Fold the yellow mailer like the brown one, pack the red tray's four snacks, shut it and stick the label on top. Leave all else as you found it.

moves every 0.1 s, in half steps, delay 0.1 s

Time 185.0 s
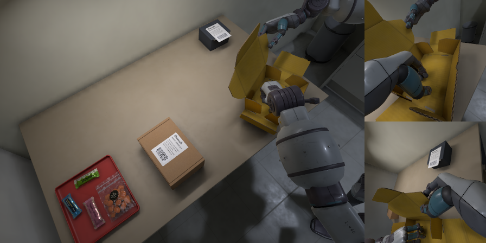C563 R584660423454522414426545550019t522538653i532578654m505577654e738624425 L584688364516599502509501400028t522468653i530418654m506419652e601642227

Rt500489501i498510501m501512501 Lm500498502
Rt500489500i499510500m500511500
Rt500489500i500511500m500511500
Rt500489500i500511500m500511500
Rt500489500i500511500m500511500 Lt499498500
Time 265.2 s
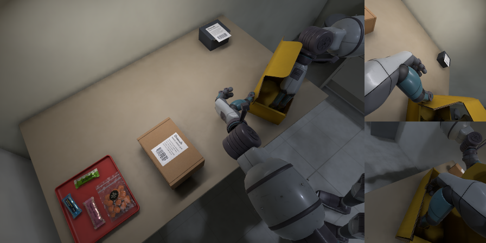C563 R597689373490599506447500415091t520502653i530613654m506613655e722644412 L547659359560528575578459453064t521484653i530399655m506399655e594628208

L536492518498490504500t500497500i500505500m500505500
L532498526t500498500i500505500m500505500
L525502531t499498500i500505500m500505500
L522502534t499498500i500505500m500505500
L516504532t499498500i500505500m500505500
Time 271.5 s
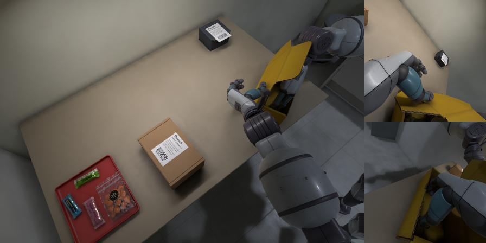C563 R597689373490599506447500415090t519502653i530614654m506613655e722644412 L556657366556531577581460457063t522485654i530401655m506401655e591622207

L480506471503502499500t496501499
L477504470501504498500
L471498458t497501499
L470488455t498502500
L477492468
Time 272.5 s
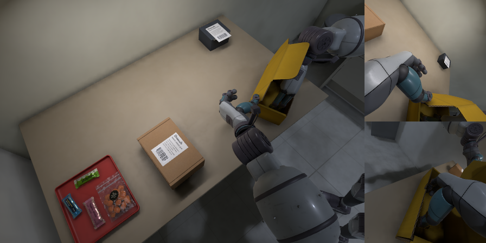C563 R597689373490599506447500415090t519502653i530613654m506613655e722643412 L548655353557530577580460456061t519483653i530401655m506401655e593623198

Lt501501501
Lt501500501
L492506503505504504500t501497500i500503500m500503500
L481510509513510515500t501493500i500507500m500507500
L473514512519516522500t500490500i500510500m500510500
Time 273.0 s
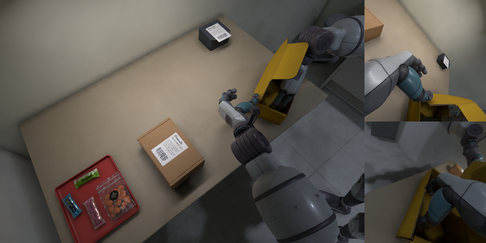C563 R597689373490599506447500415090t519502653i530614654m506613655e722643412 L547656354558530576580465452055t521480653i530404655m506404655e594627200

L469514515521518525500t500489500i500511500m500511500
L469514515518516524500t500490500i500506500m500505500
L470516513513514515500t500496500i500506500m500505500
L472518509506510501500t500496500m500504500
L478524505495504482500t500496499i500505499m500503500e489488534
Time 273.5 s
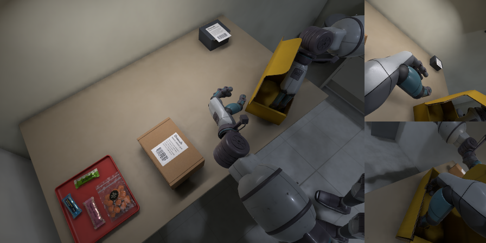C563 R597689373490599506447500415090t519502653i530614654m506613655e722643412 L540659356564529571576484437032t521469654i530416655m506416655e598637214

L479524503485500471500t500499500i500501500e481470527
L478522501480498467500t500499500
L480518495479498473500i500499500
L485506480483494490500
L487490461485490509500
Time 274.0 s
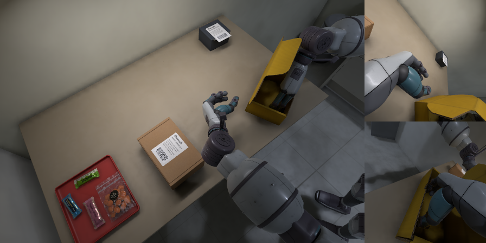C563 R597689373490599505447500415090t520502653i531614654m506613655e722643412 L536663355569524568571459443029t521466653i530417655m506417655e594631218

L489478442487488525500
L505474441488488527500
L539482454491492520500e500464399
L552492473497496512500e504476425
L532498488
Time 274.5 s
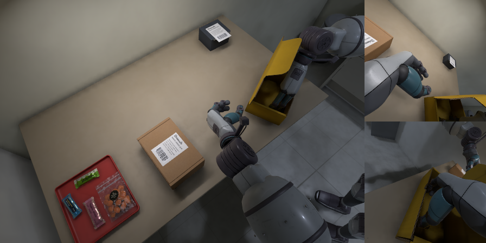C563 R597689373490599505447500415090t519502653i530613654m506613655e722644412 L539658343557541571582468453029t521466653i530417655m506417655e593623198

L507502499
hold
hold
hold
hold
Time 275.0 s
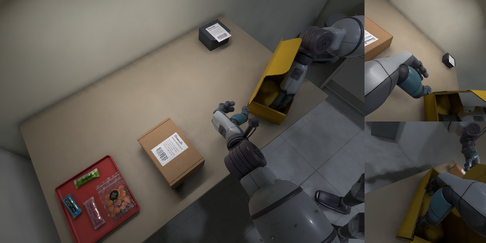C563 R597689373490599505447500415090t519502653i530613654m506613655e722644412 L542658342556542571583469453029t521466653i530417655m506417655e593622193

Le507518503
Le516538507
Le521552512
Le524554515
L499504502e525554518
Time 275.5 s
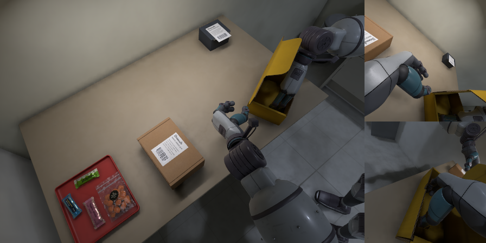C563 R597689373490599505447500415090t519502653i530613654m506613655e722644412 L542658342556542571583469452029t521466653i530417655m506417655e596628194

Le526554521
Le528554526
Le529554529
Le525546527
hold
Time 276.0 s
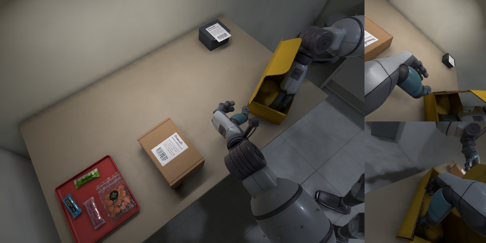C563 R597689373490599506447500415090t519502653i530613654m506613655e722643412 L542658342556542571583469453029t521466653i530417655m506417655e603642200

hold
hold
hold
L486504516508504506500t500502500i500498500m500499500
L474504528518508513500t500506500i500495500m500495500
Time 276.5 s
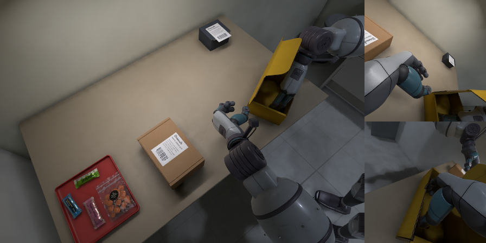C563 R597689373490599506447500415090t519502653i530614654m506613655e722644412 L542658342556542571583470452029t521466653i530417655m506417655e605646201

L471504535521510516500t500509500i500492500m500492500
L469504534521510516500t500510500i500490500m500490500
L469502534521510516500t500511500i500489500m500489500
L470504532522510514500t500511500i500489500m500489500
L473504534522508514500t500512500i500489500m500489500
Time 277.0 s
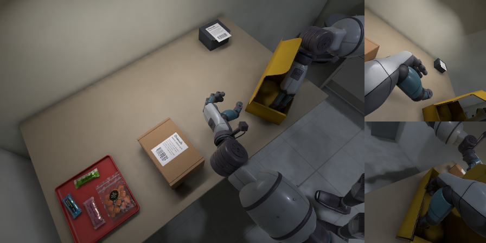C563 R597689373490599506447500415090t519502653i530613654m506613655e722644412 L535658350558536573580492440055t521480654i530404655m506404655e606650215

L481504533518508513500t500511500i500489500m500489500
L498504532512504508500t500511500i500489500m500489500
L515502531t500511500i500489500m500489500
L525506531500500500500
L524500529
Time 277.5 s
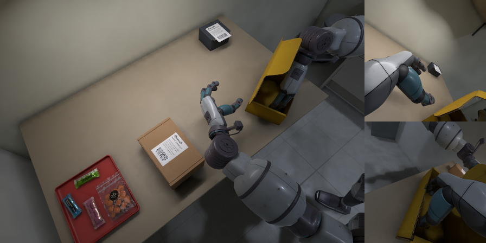C563 R597689373490599506447500415090t519502653i530614654m506613655e722644412 L535658359559532574577505436092t521498654i530385655m506385655e609652228

L515502520
hold
hold
L497504501
L500504500i499501500m500502500
L511506490500498500500t500497500i499505500m500505500
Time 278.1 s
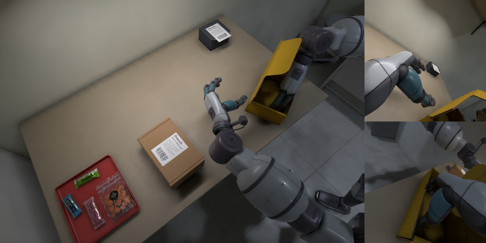C563 R597689373490599506447500415090t519502653i530614654m506613655e722644412 L537658361559532574577505436095t521500654i530384655m506384655e609653229

L525506479500496500500
L533508471500494500500t500497500i500504500m500505500
L534506474502492501500t500497500i500504500m500505500
L536506479502492501500t500497500i500504500m500505500e526524444
L539506483502490501500t500498500i500504500m500505500
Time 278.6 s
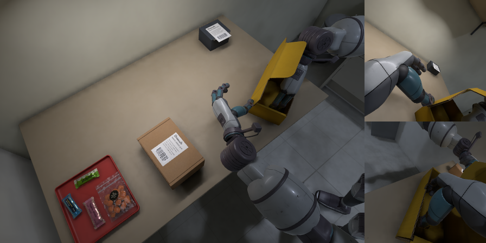C563 R597689373490599505447500415090t519502653i530614654m506613655e722644412 L545659355554532578581506441080t521493654i529392655m506393655e615659216

L541506488504490502500t501498500i500504500m500505500
L546508495504488502500t501498500i500505500m500505500
L549506503504488502500t501498500i500505500m500505500
L549504509502488501500t501498500i500505500m500505500
L544504515503488499500t502498500i500505500m500505500
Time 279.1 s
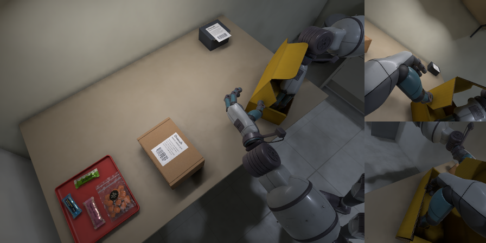C563 R597689373490599505447500415091t520502653i530613654m506613655e722644412 L555659353546531583586509449066t520485654i529398655m506400655e621664206

L536502523501488498500t501497500i500505500m500505500
L528502530496494494500t501497500i500505500m500506500
L517498534494498489500t501496500i501505500m500506500
L510498535493500486500t501496500i501505500m500506500
L507500534492502488500t501496500i500505500m500506500
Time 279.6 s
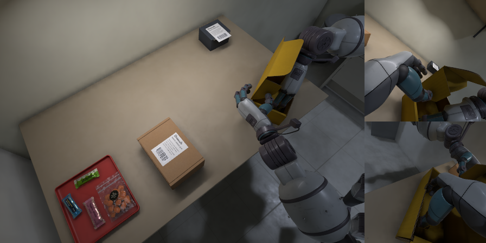C563 R597689373490599505447500415090t519502653i530613654m506613655e722644412 L563659360543531585589502455051t521479653i530407655m506409655e623667207

L502498529493502490500t501496500i500505500m500506500
L499498526493502490500t501501500i500505500m500506500
L497500525493502490500i500505500m500506500
L497500525495502491500i500505500m500506500
L498502523495502491500i500505500m500506500
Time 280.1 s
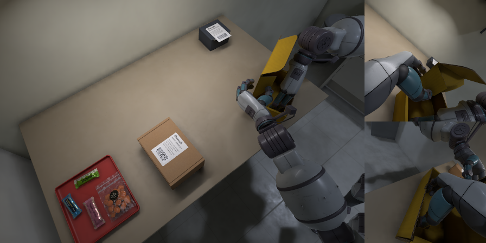C563 R597689373490599505447500415090t519502653i530613654m506613655e722644412 L564658366547531582588492453041t520479653i530414655m506419655e620664213

L497502521495502491500i500506500m500506500
L494502517496500494500i500506500m500506500
L493504515496500494500i500506500m500506500
L494504513496500494500i500506500m500506500
L494504513496500494500i500506500m500506500
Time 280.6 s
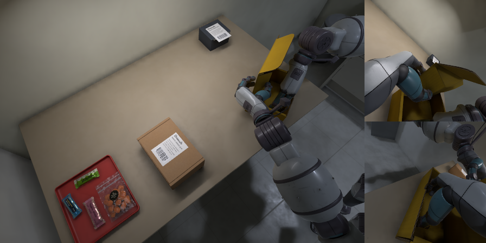C563 R597689373490599506447500415090t519502653i530613654m506613655e722644412 L563658370550531581586485452033t521479653i530423655m506428655e618663217

L496504514496502494500i500506500m500506500
L496504514496502494500i500506500m500506500
L494504513i500506500m500501499
L494504513497500497500i500506500
L496504509497500497500t501492500i500502499m500502499
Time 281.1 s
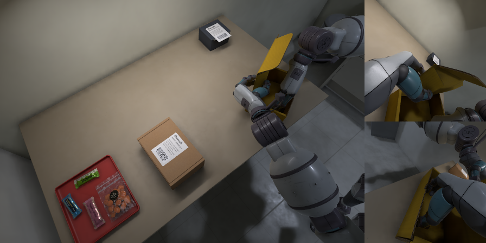C563 R597689373490599505447500415090t519502653i530613654m506613655e722644412 L563658372553530579585480451026t521480653i530432655m506434655e617661220

Lt501488499i500503498m500504499
Lt501485498i500504497m500505498
hold
Lt500491499i500504499m500507498
Lt500495500
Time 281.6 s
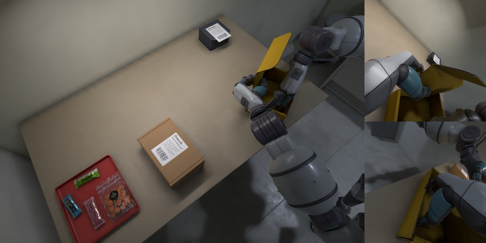C563 R597689373490599506447500415090t519502653i530614654m506613655e722644412 L563658373553531579585479451009t522467652i530438652m506437654e616661221

Li500503500m501507498
Lt500494499i499503500m501507498
Lt500493498
Lt500489498i500505499m501507497
Li500505499
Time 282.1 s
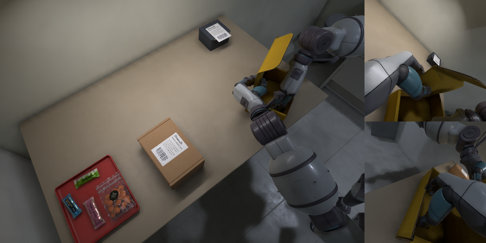C563 R597689373490599506447500415090t519502653i530614654m506613655e722644412 L563658373553531579585479451007t521467653i529441653m506439655e616661221

hold
hold
hold
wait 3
L500502500500500500500t500494499i500502499m500503498
L502502496501500503500t500499500i500501500m500501500
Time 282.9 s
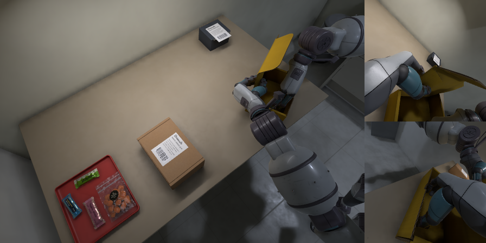C563 R597689373490599505447500415090t519502653i530614654m506613655e722644412 L563658373553531579585479451007t521467653i529442653m506439655e616661221

L502502496502500505500t500501500i500499500m500499500
L502502496502498505500i500499500
L500502496503498503500t500501500i500498500m500499500
L501502494503500503500i500493502m500499500
L501502494503500503500t501503500i500492501m500495500
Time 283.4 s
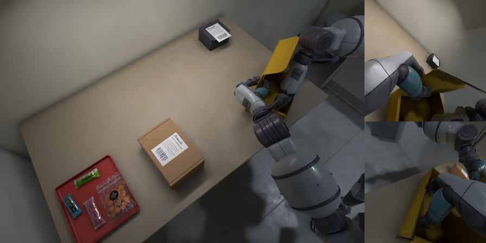C563 R597689373490599506447500415090t519502653i530614654m506613655e722644412 L564658371551531580586484452011t521471654i529442653m506437655e618662219

L501502494502500505500t501505499i500479501m500488499e502502486
L501502492504500506500t501508499i500476497m500481499e503502484
L501502489504498506500t501511499i500473499m500485499
L501504487504498506500t500513499i500483501m500484500
L500504485504498506500t500515499i500489502m500486500
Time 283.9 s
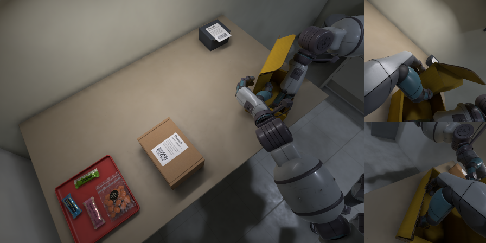C563 R597689373490599506447500415090t519502653i530614654m506613655e722644412 L564658369549531582587489452045t522481653i529413653m506418654e619663216

L499504482506498507500t500515499i500492501m500486500
L499504482503498508500t500513499i500493500
L494506480502496505500t500505500
L486504474t500496501
L481508469502498501500t500492502
